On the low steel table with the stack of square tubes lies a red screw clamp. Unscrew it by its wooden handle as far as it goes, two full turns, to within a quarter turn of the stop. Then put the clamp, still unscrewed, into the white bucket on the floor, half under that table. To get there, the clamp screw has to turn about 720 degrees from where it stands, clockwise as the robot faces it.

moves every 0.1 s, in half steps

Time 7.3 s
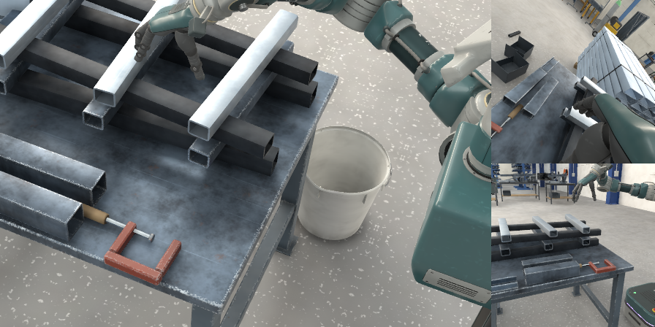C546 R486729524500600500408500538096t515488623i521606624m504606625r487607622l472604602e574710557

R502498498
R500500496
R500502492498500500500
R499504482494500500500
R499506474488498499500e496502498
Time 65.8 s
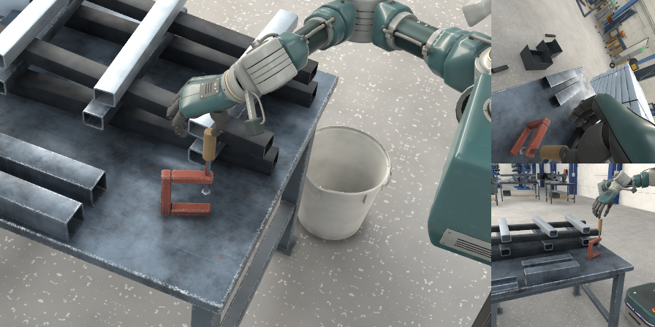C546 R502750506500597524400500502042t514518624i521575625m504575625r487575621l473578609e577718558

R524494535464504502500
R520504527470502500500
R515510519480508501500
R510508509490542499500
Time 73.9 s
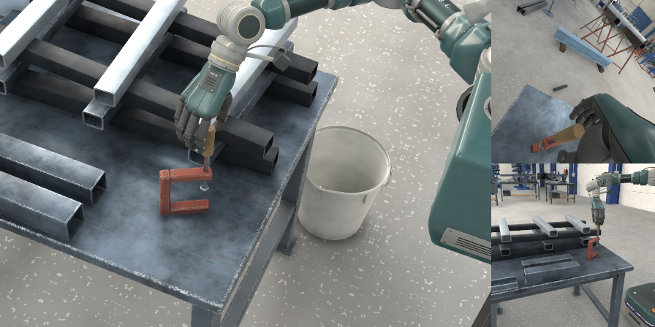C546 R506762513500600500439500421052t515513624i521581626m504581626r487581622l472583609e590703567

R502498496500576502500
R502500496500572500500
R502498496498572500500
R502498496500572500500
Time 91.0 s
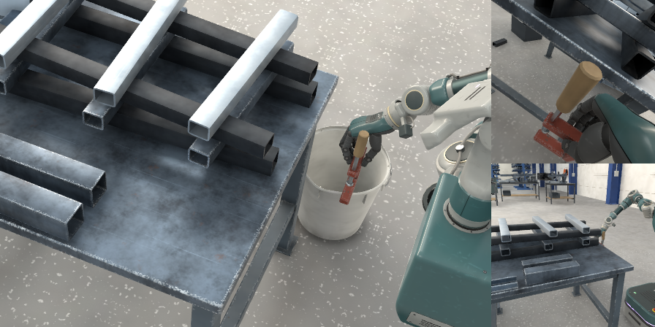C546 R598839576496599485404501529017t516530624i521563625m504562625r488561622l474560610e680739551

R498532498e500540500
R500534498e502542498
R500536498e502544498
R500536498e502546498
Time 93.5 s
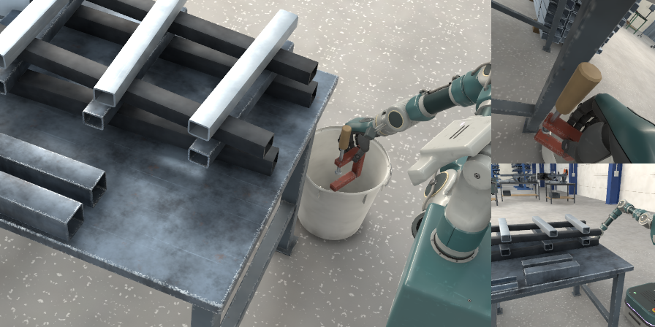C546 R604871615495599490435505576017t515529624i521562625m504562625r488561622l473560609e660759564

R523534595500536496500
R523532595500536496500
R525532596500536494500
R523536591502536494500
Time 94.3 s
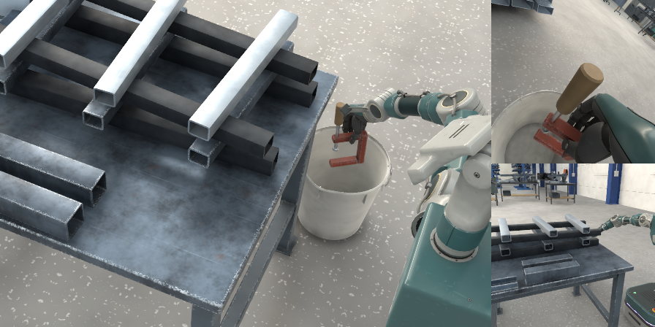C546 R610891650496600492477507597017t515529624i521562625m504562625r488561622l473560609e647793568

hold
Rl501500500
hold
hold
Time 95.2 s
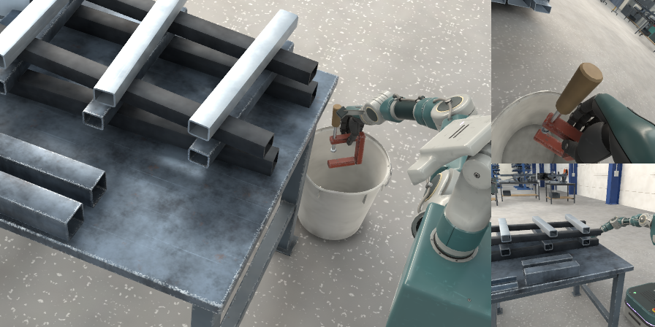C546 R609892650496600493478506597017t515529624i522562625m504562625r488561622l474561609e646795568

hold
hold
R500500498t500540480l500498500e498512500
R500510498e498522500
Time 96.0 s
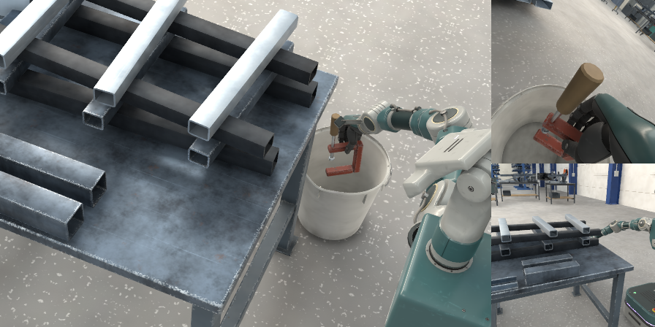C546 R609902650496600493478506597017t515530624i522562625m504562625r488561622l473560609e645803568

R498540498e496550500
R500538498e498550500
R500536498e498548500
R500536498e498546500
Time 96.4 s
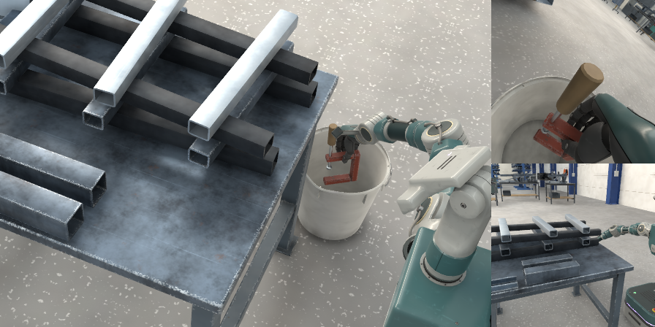C546 R610912651496600493478506597017t515530624i522562625m504562625r488561622l473560609e645814568

R500536496e498546500
R500532496e500544498
R500530498e498542500
R500532498l501498499e498544500
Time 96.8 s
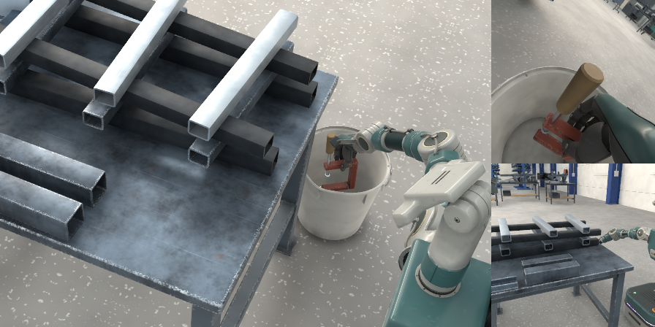C546 R609921650496600493478506597017t515530624i522562625m504562625r488561622l473560609e645822568

R498534498e498546500
R500536496e498546500
R500534498e498544500
R500536498l500499500e498548500
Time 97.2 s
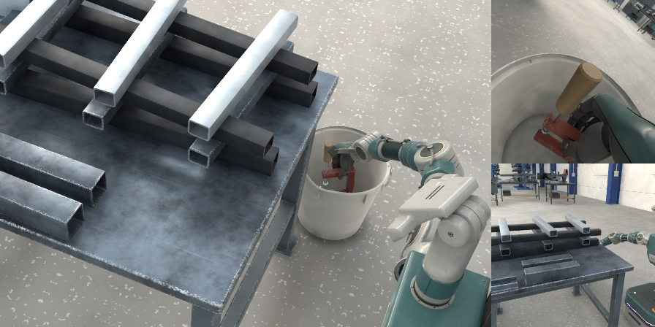C546 R610930650496600493478506597017t515529624i522562625m504562625r488561622l474560609e645832568

R500536498e498546500
R500538496e498548500
R500534498e498546500
R500530498e500540500
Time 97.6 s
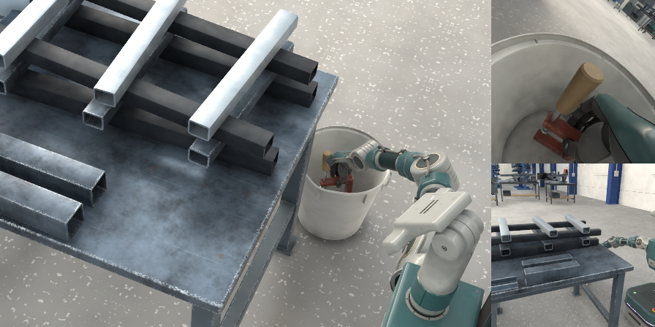C546 R610938650496600493478506597017t515529624i522562625m504562625r488561622l474560609e645841568

R500520498e504532502
R498508498e504520500
hold
hold
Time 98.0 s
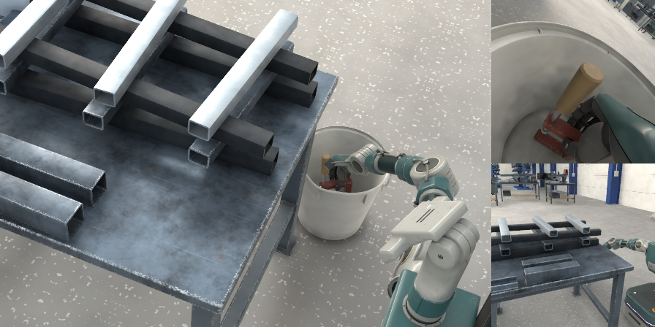C546 R609942650496600493478506597017t515529624i522562625m504562625r488561622l474560609e646845568

R500494498
hold
hold
R498522498500504500500
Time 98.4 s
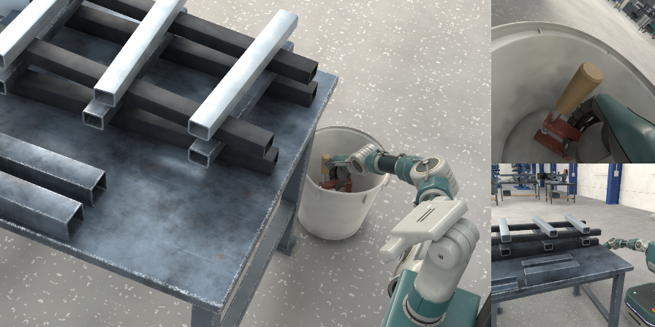C546 R610942651496600493479506598017t515529624i522562625m504562625r488561622l474560609e646845568

R496548500502508500500t501540480
R496546498
R498522500
R500504500
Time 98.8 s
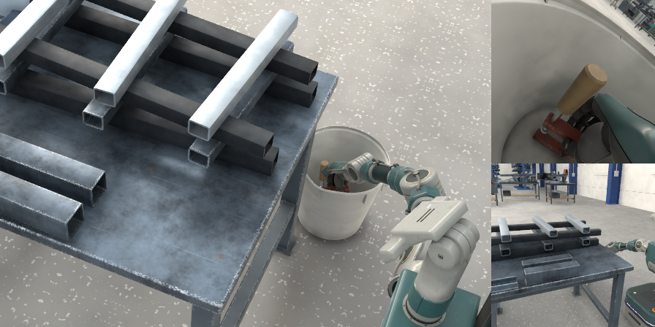C546 R609951651495600494482505598017t515529624i522562625m504562625r488561622l473560609e641854567

hold
hold
hold
R498504496t500522492i499489496m500492496r501496499l500499500
Rt501500500i500500501m500499500r500499500l501500500
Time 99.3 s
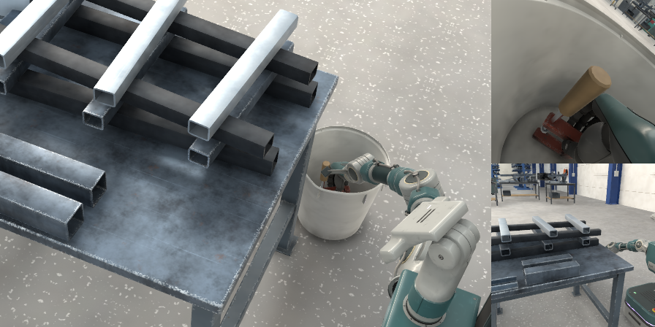C546 R609951651495600494482505598018t515529624i521562625m504562625r488561622l473560609e641855566

Rt500499500i500501500m500501500r500501500l500501500
Rt500499500i500502500m500502500r500502500l500502500
Rt500500499i500502500m500502500r500503500l500503500
Rt500499500i500503500m500503500r500503500l500504500
Rt500493500i500509500m500508500r500510500l500510500
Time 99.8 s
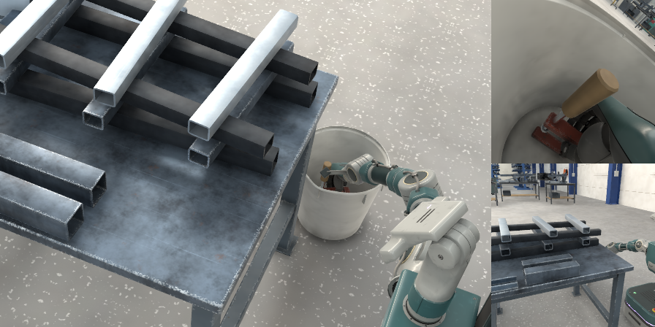C546 R609952651496600494482505598024t515526624i521565625m504565625r488564622l474563609e640855566

Rt500488500i500514500m500513500r500514500l500513501
Rt500490500i500511500l499513500
Rt500495500i500505500l499509500
Rl499505499
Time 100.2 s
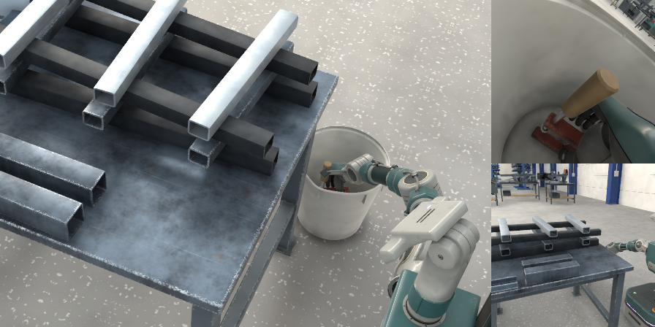C546 R609952651496600494482505598047t515515624i521578625m504577625r488578622l473578610e640855566

hold
R502486498
R504466498
R508442498
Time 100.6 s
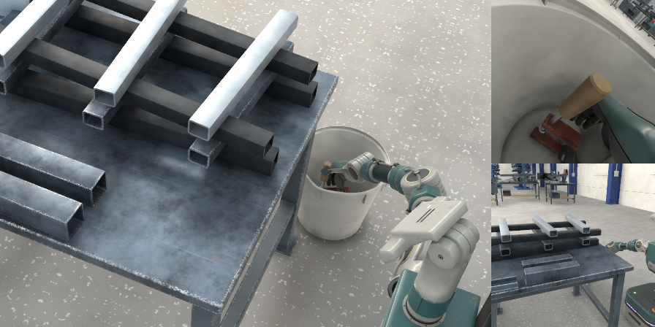C546 R609949651496600494482505598047t515515624i521578625m504577625r488578622l473580609e642852567

R508422498
R506412498
R502410496
R500410496
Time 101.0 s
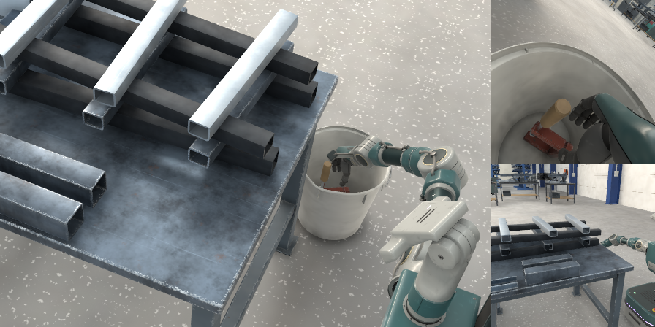C546 R611931651496600495482505598047t515515624i521578625m504577625r488578622l473580609e650835569

R500408498
R500410498
R500410498
R500410498
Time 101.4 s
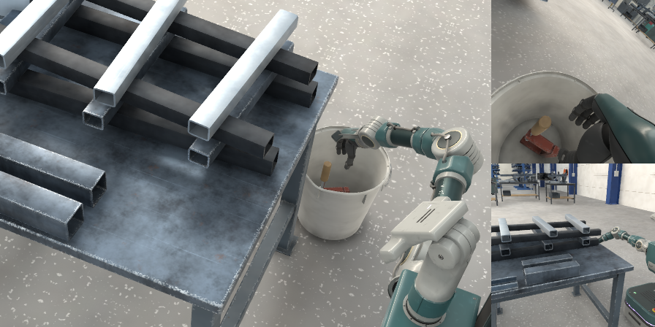C546 R611912651496600495482505598047t515515624i521578625m504577625r488578622l473580609e654819568

R500410498
R498430498
R500466498
hold
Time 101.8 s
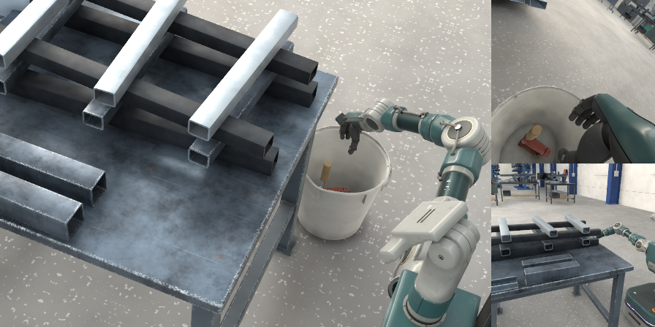C546 R611898651496600494482505598047t515515624i521578625m504577625r488578622l473580609e656810566

hold
hold
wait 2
R500500500
hold
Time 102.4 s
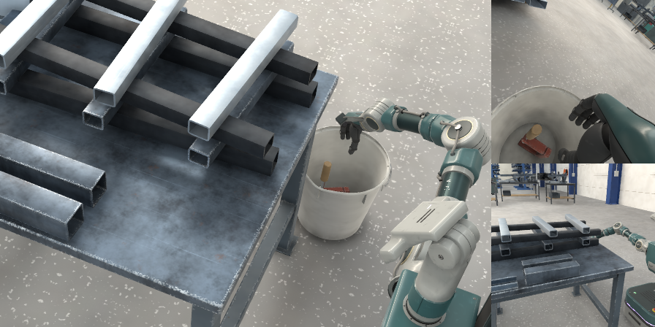C546 R611898651496600494482505598047t515515624i521578625m504577625r488578622l473580609e656810567

hold
hold
hold
hold
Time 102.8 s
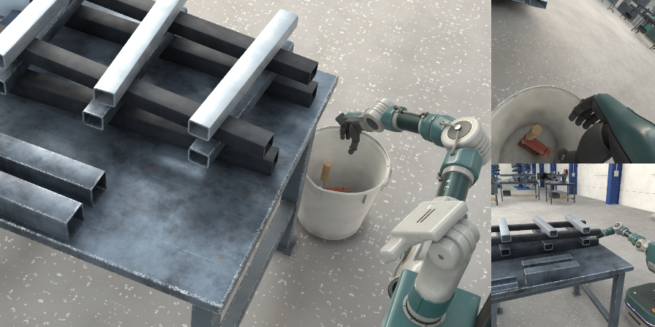C546 R611899651496600494482505598047t515515624i521578625m504577625r488578622l473580609e656810567

hold
hold
hold
hold
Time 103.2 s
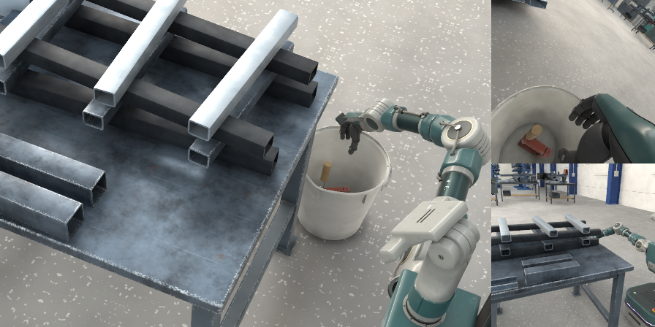C546 R611899651496600494482505598047t515515624i521578625m504577625r488578622l473580609e656810567

done
